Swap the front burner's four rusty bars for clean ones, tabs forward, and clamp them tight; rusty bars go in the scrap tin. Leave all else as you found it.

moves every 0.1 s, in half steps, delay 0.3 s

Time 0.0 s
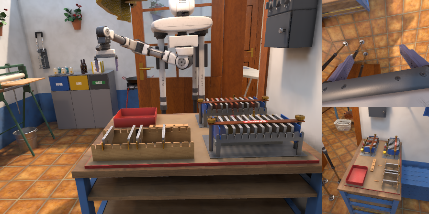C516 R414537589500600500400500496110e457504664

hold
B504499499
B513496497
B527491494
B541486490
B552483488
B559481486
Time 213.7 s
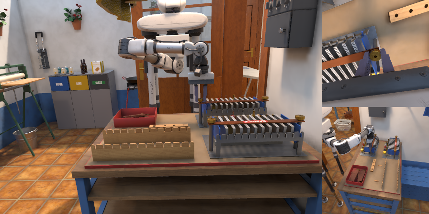C516 R543566489500600500402500520025e459503522

R502500498498622500510
R502500498498580500500
hold
R500500498498506500500
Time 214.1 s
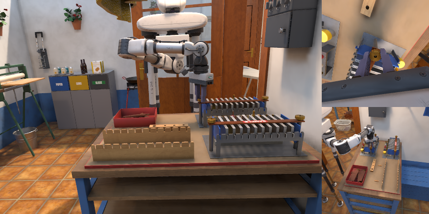C516 R543566489500600501454499589025e459503522

R498500500498492500500
R500500502500450500500e496514496
R500500500500404500500
R500502500500378500500e495536490
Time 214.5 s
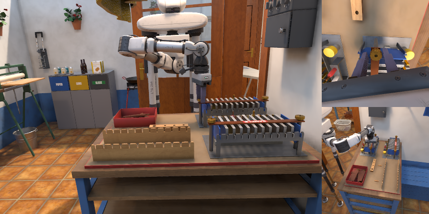C516 R543566489500600500477500597035e460500523

R500502500500372500500
R500500500500372502500
R500500500502372502500e499538488
R500500500502372502500
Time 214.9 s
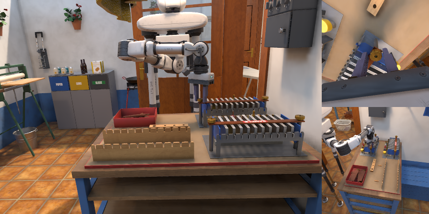C516 R543566489500600500423501563035e458505522

R500500500500370500500e501532492
R500500500500370500500
R500500500500372502500e501528492
R500500500500372502500
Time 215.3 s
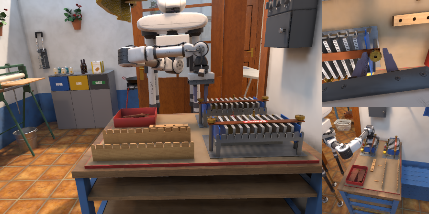C516 R543566489500600500402500480035e458513519

R500500500500372502500e504526492
R500502500502372500500e500522496
R500500500502372500500e500490502
R500500500500372500500e498488504
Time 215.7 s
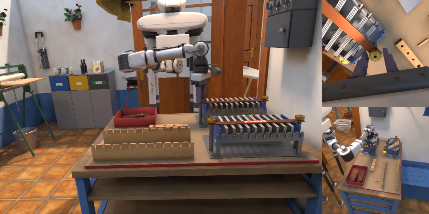C516 R543566489500600500454500411035e458519518

R500498500500372502500
R500500500500372500500e502508498
R500500500500372500500e502488502
R500500500500372500500
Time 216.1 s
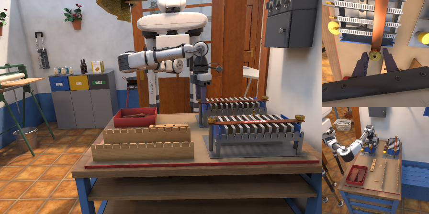C516 R543566489500600500540500408035e458520518

R500500500500370500500e504510496
R500502500500370500500e500494502
R498500500500372502500e498484504
R500498502500372502500
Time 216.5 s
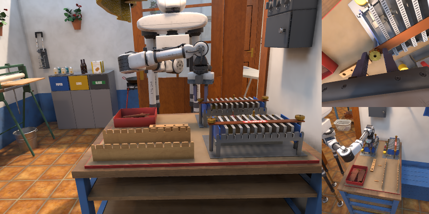C516 R543566489500600500596500473035e458520517

R500500500500380500465e504522494
R500502498500420500500
hold
R500500502500494500500
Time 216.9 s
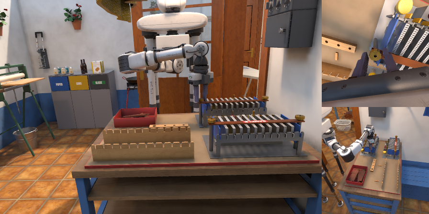C516 R543566489500600500581500558035e458521517

hold
R500500500
hold
hold
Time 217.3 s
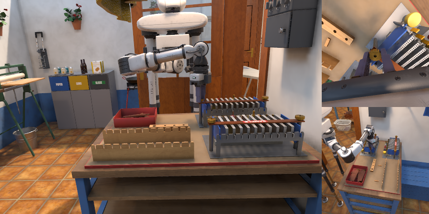C516 R543566489500600500565500576026e459523517

R500500500500550500500e500488502
R500500500500600500500
R500500500500626500500e496468508
R500500500500628498500
R500500500500628498500e497466510
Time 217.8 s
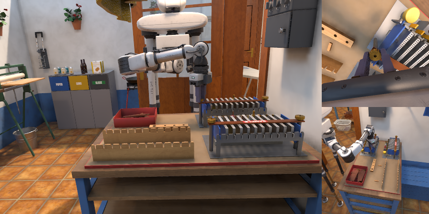C516 R543566489500600500579500561026e459522517

R500500500500628500500
R500500500498628500500e499462510
R502500500498630500500
R502500500498630500500e501462510
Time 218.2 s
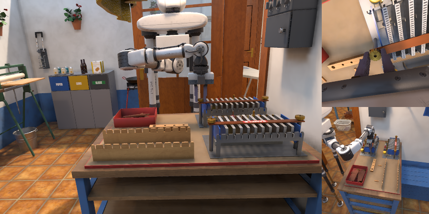C516 R543566489500600500597500478026e458517518

R502500500500628498500
R500500498500628498500e503460512
R500500498498628498500
R500500498498628500500e502480506
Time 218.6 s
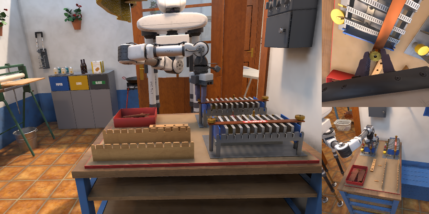C516 R543566489500600500543500410025e458510520

R500500498498628500500e500496502
R502500498498628500500
R500500498498630500500e500500500
R500500498498630500500
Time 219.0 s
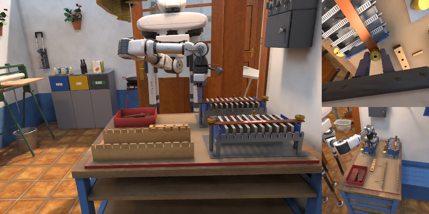C516 R543566489500600500458500409025e459503522

R500500498498628500500e498508498
R500500498498628500500
R502500498498628500500e500504498
R502500498498630500500e500500500
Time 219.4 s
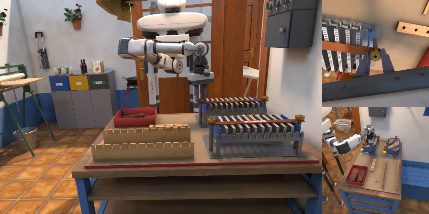C516 R543566489500600501403500476025e459503522

R502500498498628500500
R500500498498628500500e500500500
R500500498498620502510
R500498498498580500500
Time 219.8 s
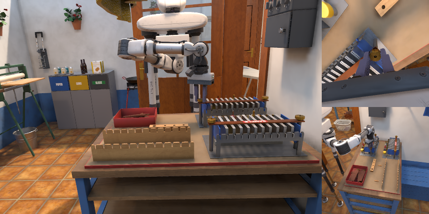C516 R543566489501600501420500560025e459503522

R502498498498534500500
hold
hold
R500500500
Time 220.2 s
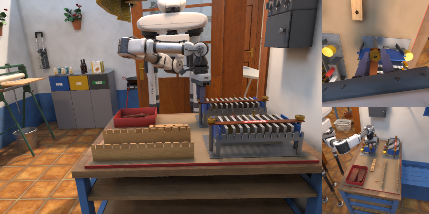C516 R543566489500600500476500597025e459502522

R500500500500492500500
R498500500500450500500
R500500500500404502500
R500502500500378502500
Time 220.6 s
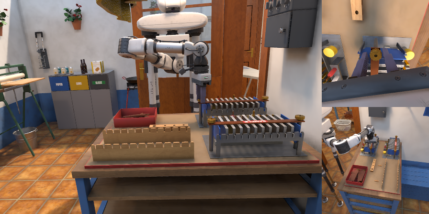C516 R543566489500600500476500597035e459502522

R500502500500372502500e497538490
R500500500502372500500
R500500500502372500500e499532492
R500500500500372500500
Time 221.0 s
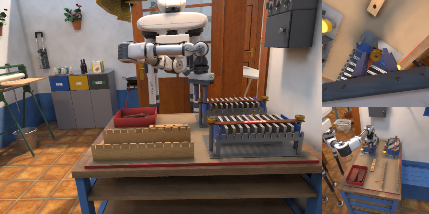C516 R543566489500600500423500563035e458508521

R500500500500372502500e503530490
R500500500500372502500
R500500500500370502500e502528492
R500502500500370500500
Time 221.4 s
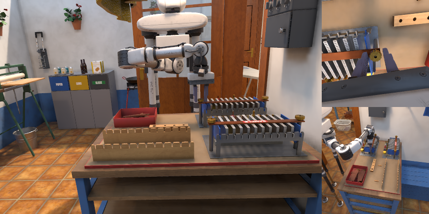C516 R543566489501600500402501480035e458515519

R500500500500372500500e500514498
R500500502502372502500e500486502
R500498500500372502500e500486502
R500500500500372502500
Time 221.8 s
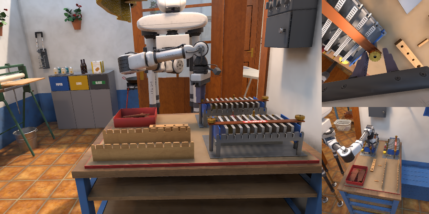C516 R543566489501600500455500411035e458521517

R500502500500372500500e500504500
R500500500502372500500e500490502
R500498500500372500500e500492502
R500500500500372500500
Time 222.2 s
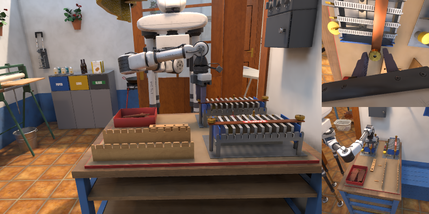C516 R543566489500600500540500408035e458521517

R500502500500370502500e500496500
R500500500500370502500e500488502
R500498500500372502500e500498500
R500500500502372500500e500522496
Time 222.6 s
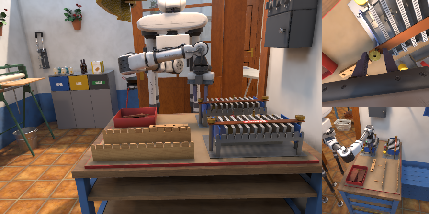C516 R543566489501600500596499473035e458522517

R500502500502380500465
R500500500500420500500
hold
R500500500500494500500
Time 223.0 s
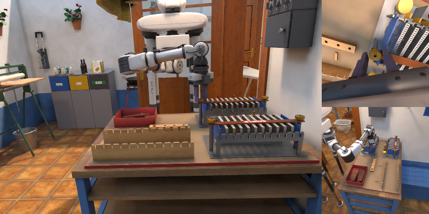C516 R543566489500600500581500558035e459522517

hold
hold
hold
hold
R500500500500548500500e498482504
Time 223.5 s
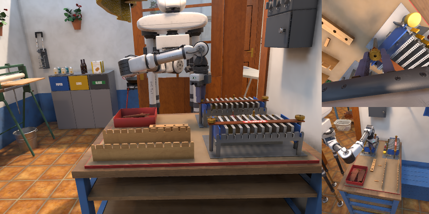C516 R543566489500600500565500576026e459525516

R500500500500594500500
R500500500500620500500e498472506
R500500500500620500500
R500500500498622500500e496472508
R500500500498622500500
